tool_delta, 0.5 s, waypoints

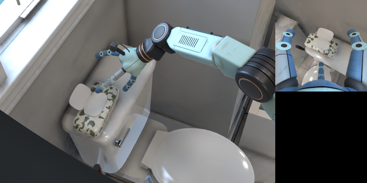R -136 1105 888, -76 65 -5, 28 38 88, 142, tips 0 -82 147, 71 41 146, -72 41 147. Camera 2077, -3 80 60, 100 4 0

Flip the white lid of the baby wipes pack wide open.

done
